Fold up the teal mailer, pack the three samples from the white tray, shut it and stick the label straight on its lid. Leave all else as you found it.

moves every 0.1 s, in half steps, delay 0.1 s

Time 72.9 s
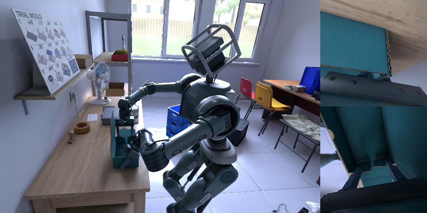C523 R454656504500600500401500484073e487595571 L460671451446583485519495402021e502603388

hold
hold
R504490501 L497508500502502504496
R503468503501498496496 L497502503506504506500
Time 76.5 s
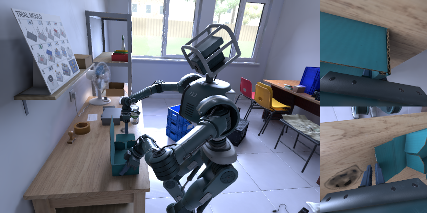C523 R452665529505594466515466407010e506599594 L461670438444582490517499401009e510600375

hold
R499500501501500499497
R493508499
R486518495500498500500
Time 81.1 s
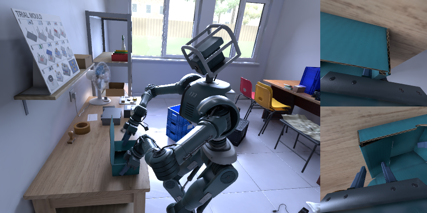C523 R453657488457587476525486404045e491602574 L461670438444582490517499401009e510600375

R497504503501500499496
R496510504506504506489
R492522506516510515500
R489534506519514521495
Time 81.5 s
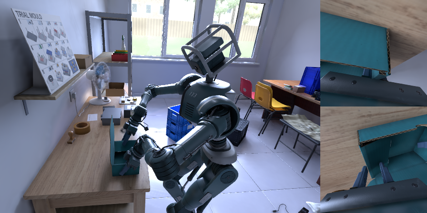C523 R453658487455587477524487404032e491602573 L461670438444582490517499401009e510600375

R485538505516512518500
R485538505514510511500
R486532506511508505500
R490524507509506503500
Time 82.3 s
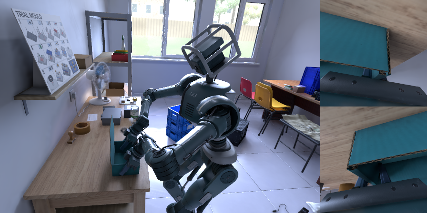C523 R450666488442581495515504401028e489607564 L461670438444582490517499401009e510600375

hold
hold
hold
R497510500508504497500
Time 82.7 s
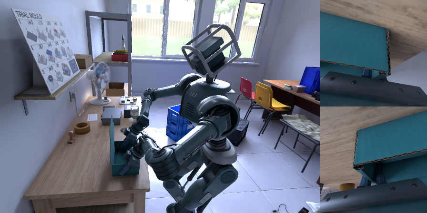C523 R450666490441581493515502401010e489607566 L461670438444582489517499401009e510600375

hold
hold
R496518502501502496506
R497524503498500496500
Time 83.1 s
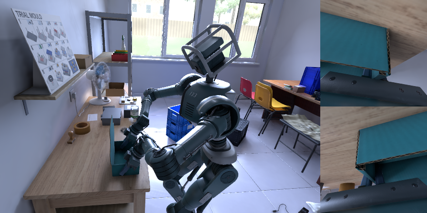C523 R450666490441581493516503401009e489607566 L461670438444582489517499401009e511600375

R496530504498500496500
R496530504
R496528504503502497500
R497526506504504498511
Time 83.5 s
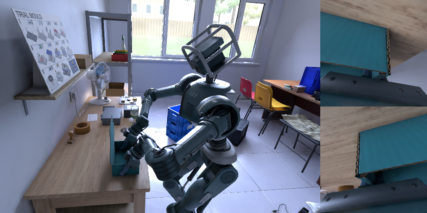C523 R449668489443581491517501401010e490608567 L461670438444582489517499401009e510600375

hold
hold
hold
hold
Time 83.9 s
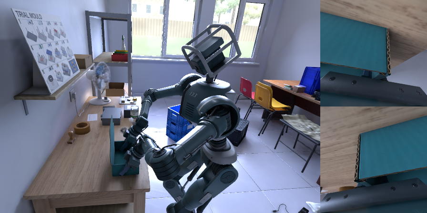C523 R450669490444582493516502401021e490608566 L461670438444582489517499401009e510600375

R496514504504502504500
R497514506507504504500
R496514504506504503500
R497514503
hold
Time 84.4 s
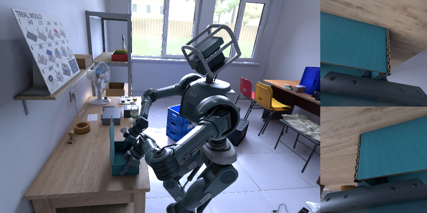C523 R449669490443582496514506401021e489608565 L461670438444582489517499401009e510600375

hold
R496524502
R497532503
R497538503
R497540503
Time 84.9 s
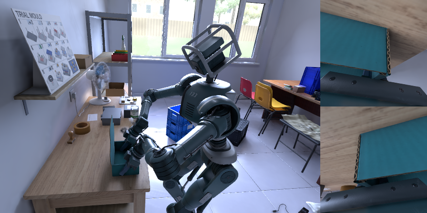C523 R449670490443582496514505401021e489608565 L461670438444582489517499401009e510600375

R497540503
R496538502
R494526503
R494516503
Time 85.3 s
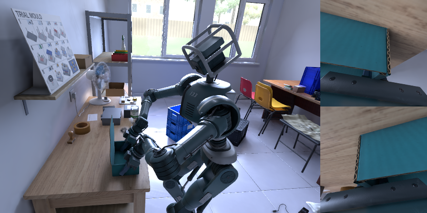C523 R450670490445583496514505401021e489608565 L461670438444582489517499401009e510600375

R494514503
hold
hold
R496516502
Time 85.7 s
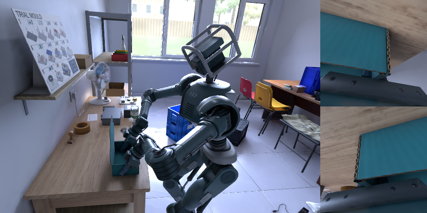C523 R450670490444583496514505401021e489608565 L461670438444582489517499401009e510600375

R497514500499500504507 L499514499500500500505
R500496497494498503500 L499510499
R506476494493494502504 L496502499499500501515
R517452494492494503500 L493496499500498503500
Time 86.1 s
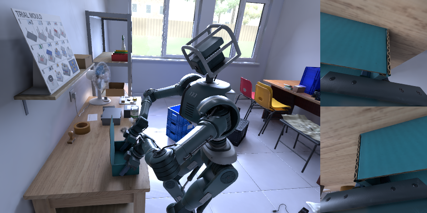C523 R450669490444583495515504401028e489608566 L461671438444583490517499401014e511600375

R524436498493496502500 L496486499500498503507
R528432505497500497500 L511460503501500501500e500476492
R531434510501500493500 L533430506
R533438515503500489500 L545414504501500496500
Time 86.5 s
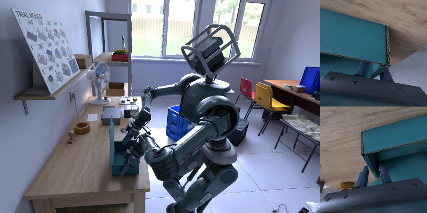C523 R454657490444582490518500402030e489603570 L462667438444582490517500402030e511598374

R530440520504500482500 L550410500503500489500
R525448529506500470500 L549418483503498470500
R521456533508500466500 L546432472506500456500
R512474522504500476500 L528460479506500464500e519462477
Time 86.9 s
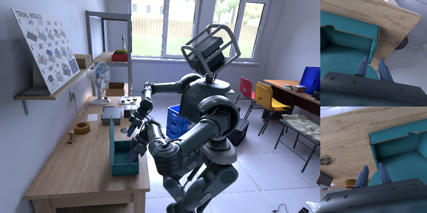C523 R461645494456590492518500402030e489595574 L472648437452588491518500402030e513589369

R504492507501500490500 L511486494e507482490
hold
hold
R500500500
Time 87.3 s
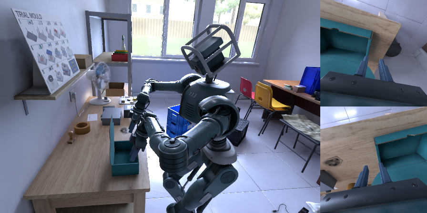C523 R462641497466594494518500402030e489592575 L475643434466594494518500402030e516584366

hold
hold
R500500500
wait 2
R502478538501504499505 L506500479501502499500
R504454578500510497511 L516498457503502497500
R505444596500512497500 L521496446503502497500
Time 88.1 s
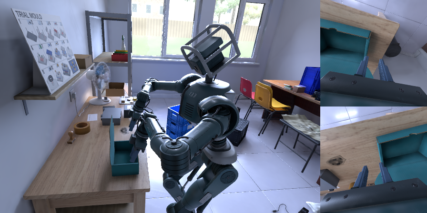C523 R463638503467594495516500401038e490591577 L476643431467594494517500401030e517584365

R505446593500512497505 L521496446503502497500
R504448592500512497500 L520498447503502497500
R504446595500512497505 L520498447501502496500
R505444596501514496500 L520496447503502494500
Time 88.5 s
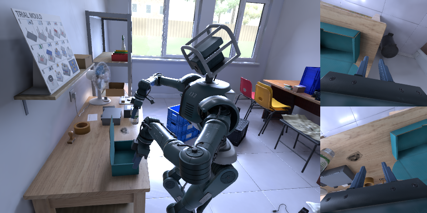C523 R464626523468595497507499400050e502585593 L481642420469595497515502401030e530583356

R504446595501514496506 L518496446504502496500
R503450593500512497500 L520496447503504497500
R504454595500512497506 L521498446501504496500
R504466600501514496500 L520496447501502496500
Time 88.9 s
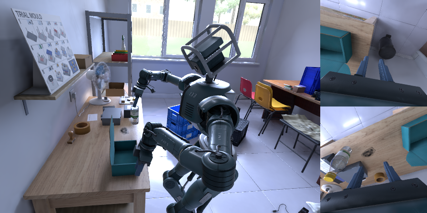C523 R465615543470595499498499400061e516580605 L485641408472596499513503401030e545582350

R504482603501514496506 L518498446503502497500
R504494609500514497500 L518496446503502497500
R506498610500514497506 L521496446501502496500
R504500609501514496500 L520496447501502496500
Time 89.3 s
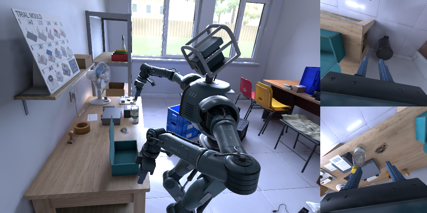C523 R466611565473596502487498401073e532579612 L489641397474597502512505401030e559581347

R503500607501514496506 L520498447503502497500
R504500609500514497500 L520498447503502497500
R507500609501514499506 L520496447501502496500
R506500607503516497500 L518496446501502496500
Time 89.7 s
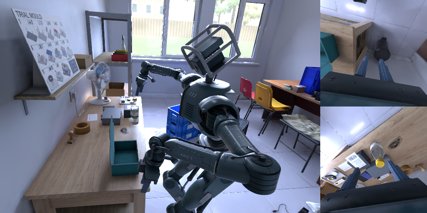C523 R467611588476597504478498403085e544578615 L494640386477597504510506401030e571580347

R504500609501516496506 L520498444503502494500
R506500610500514497500 L521498446504502496500e538502503
R504500612500514497506 L521496446503502497500e537504505
R506500610501514496500 L520496447503502497500e531502505
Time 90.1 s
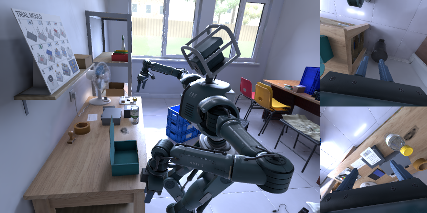C523 R468611611479597506467499406097e551578616 L498639374480598506509508401030e580580348

R504498600501514496500 L517496450501502496500e524500504
R503500564 L512498467500502497500e514500502
R501500523 Le507500501
hold
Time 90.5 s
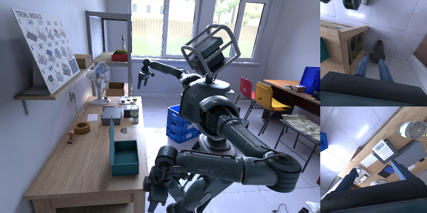C523 R469611628481598508460500408099e551578616 L501638366482598507507509401030e585580349

hold
hold
hold
B500499500
B500497500
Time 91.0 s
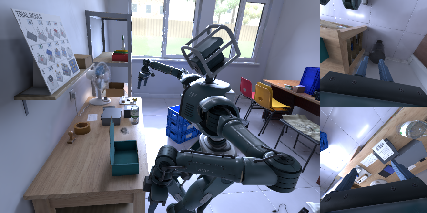C523 R469611628481598508460500408099e551578616 L501638366482598507507509401030e585580349

B501493501
B502489502
B502485502
B502482502
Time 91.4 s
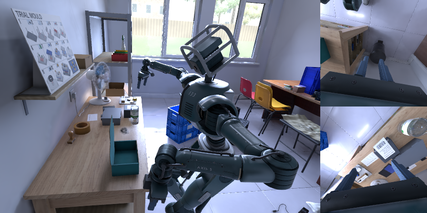C523 R467611631481598508461500408099e550578619 L501639369482598507508509401030e585580352

B503479503
B503477504
B504473504
B504471504
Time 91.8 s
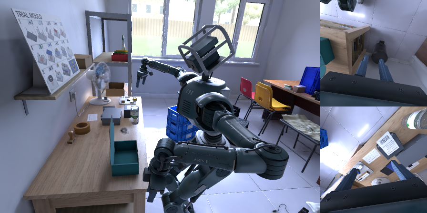C523 R464611639481598508462500408099e547578627 L500639377482598507509509401030e584580360

B505468505
B505466505
B505464505
B505463505
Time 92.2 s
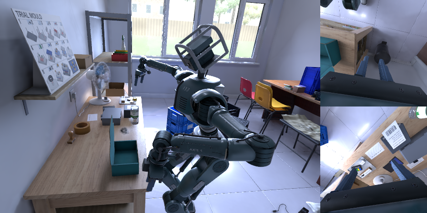C523 R459611651481598508463500407099e541578639 L498639390482598507510509401030e583580373

B505461506
B505460506
B506460506
B506460505
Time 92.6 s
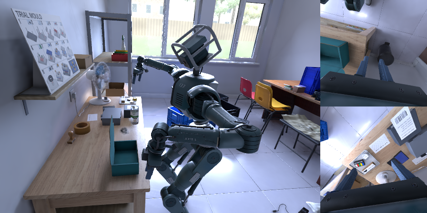C523 R452611665481598508464500407099e535578655 L496638405482598506512509401030e581580390

B506461505
B505461506
B505461506
B505463505
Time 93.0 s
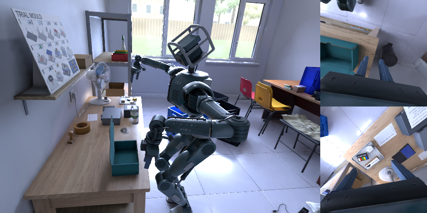C523 R445611680481598507466500406099e528578671 L493638420482598506513509401030e578580406

B505465505
B505466505
B505468505
B504471504
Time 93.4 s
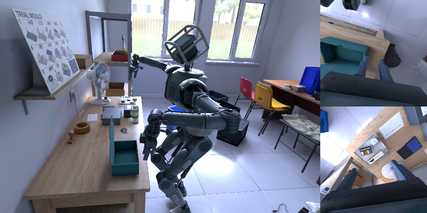C523 R439611693481598507467500406099e522578685 L491638433482598506515509401030e576580421

B503474504
B503476503
B503479503
B503483503
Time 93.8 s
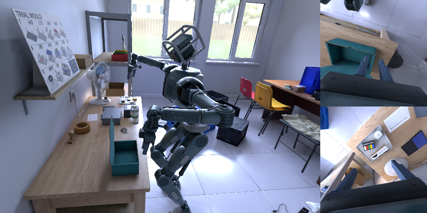C523 R434611702481598507468500405099e517578696 L489638443482598506516509402030e574580433

B502486502
B501490501
B501493501
hold
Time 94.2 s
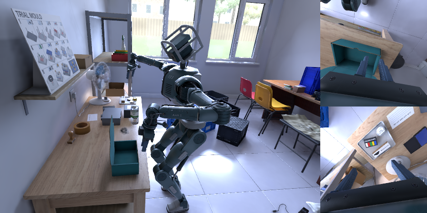C523 R432611707481598506469500405099e514578702 L488638448482598505516508402030e573580439

hold
hold
hold
hold
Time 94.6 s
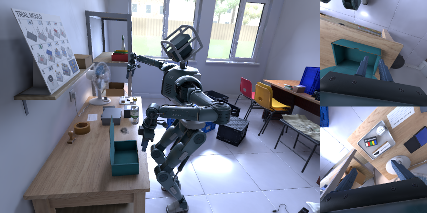C523 R431611707481598507469500405099e514578702 L488638448482598505516509402030e573580440

R501548501
R503596503
R504622504
R503618503499502501500
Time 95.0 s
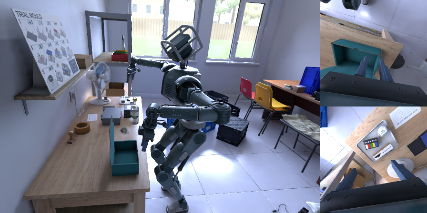C523 R432624707481598507469501405099e516578703 L488638448482598505516509402030e573580440

R503616503
R503610503
R501570501
R501524501
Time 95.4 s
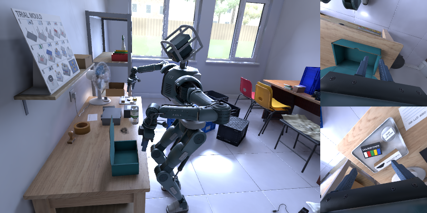C523 R432648708481598507468500405099e516578703 L488638449482598505516509402030e573580440

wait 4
R499498499
hold
hold
hold
R504534498
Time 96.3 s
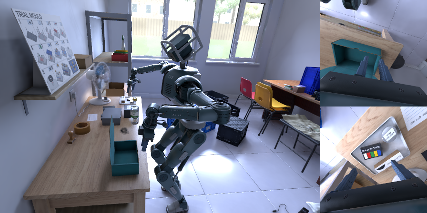C523 R432648708480598507468500405099e516578703 L488638449482598505516509402030e573580440

R507570496500498500500
R508584497
R506572497500498500500
R504558498
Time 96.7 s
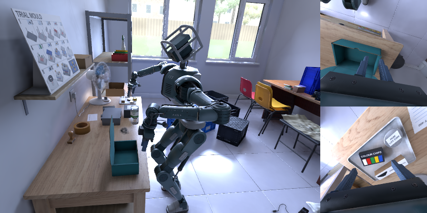C523 R433657707480598507469500405099e514579702 L488638449482598505516509402030e573580440

R501546499
R501526499
hold
R500500500
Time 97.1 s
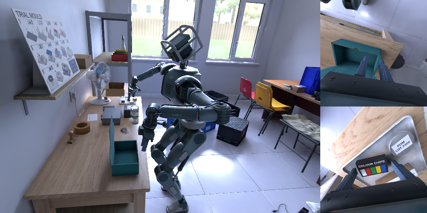C523 R433669707480598507469500405099e511581702 L488638449482598505516509402030e573580440

R500500500500500500497
hold
R500500500500500500497
hold
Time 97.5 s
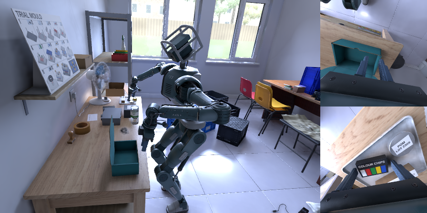C523 R433669707480598507469500405096e511581702 L488638449482598505516509402030e573580440

R500500500500500500497
hold
R500500500500500500497
hold
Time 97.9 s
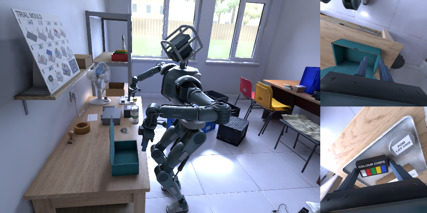C523 R433669707480598507469500405090e511581702 L488638449482598505516509402030e573580440

R500500500500500500497
hold
R500500500500500500497
hold
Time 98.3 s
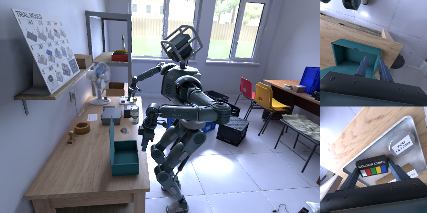C523 R433669707480598507469500405084e511581702 L488638449482598505516509402030e573580440

R500500500500500500497
hold
R500500500500500500497
hold
R500500500500500500497
R500500500500500500497
R500500500500500500497
R500500500500500500497
R500500500500500500497
R500492500500500500497
R499454501500500500497
R499412499500500500497
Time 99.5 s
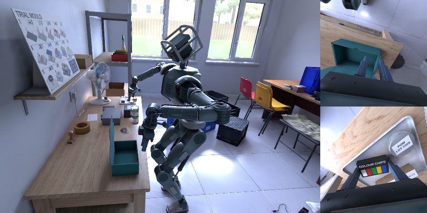C523 R433669707480598507469500405080e511581702 L488638449482598505516509402030e573580440

R498396487500498500497
R495406470500496500497
R491426445500494500497
R491440422500494500497
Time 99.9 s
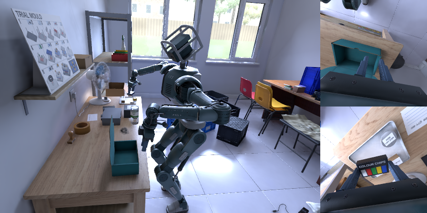C523 R433650704480598506470500404080e516578703 L488638449482598505516509402030e573580440

R489452404500492500497
R487458397500490500497
R486460396499490499497
R487460394499490499497
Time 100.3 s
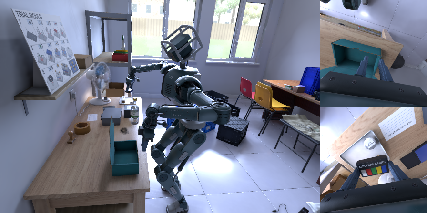C523 R431639686480598506476500403080e514578702 L488638449482598505516509402030e573580440

R487460394499490499497
R489460396500490500497
R487458394500490500497e436506481 Le501500499
R487460397500490500497e431502476
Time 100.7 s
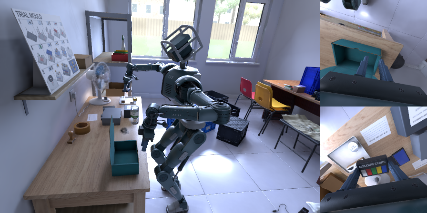C523 R428630663480598504483500401080e504581700 L488638449482598505516509402030e573580440

R484458394499490501497e427502469
R487462394499490499500e423502462
R487460394499490499497
R489460396500490500497
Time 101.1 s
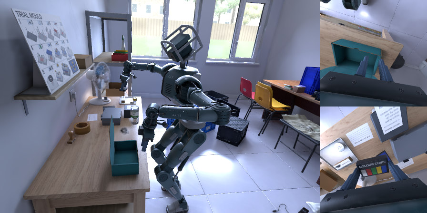C523 R426621641479598502490500400080e488582693 L488638449482598505516508402030e573581440

R487458397500490500497
R487462394500490500497
R486470393499490501500
R487478391499490501500
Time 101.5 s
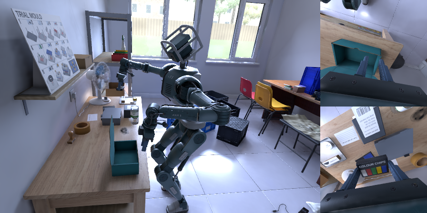C523 R423613619480598501498500400080e471580680 L488638449482598505516508402030e573581440

R487488391500490500500
R487496389500488500500e445490412
R487500389499488501500e454490412
R487500389499490501500e459488406
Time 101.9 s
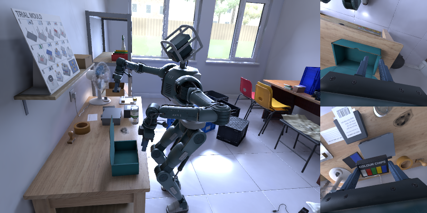C523 R421610595480598500505501400080e458578662 L488638448482598505516508402030e573581440

R486502387500490500500 Le501498499
R486500387499490501500
R487498389499488501500
R490500397499490501500
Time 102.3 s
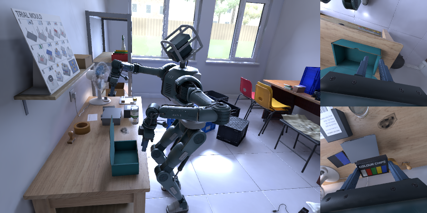C523 R418610571480598498513500401080e451576641 L488639448482598505516508402030e573580440

R493500435499494501500
R497500477
hold
R500500503499500499500
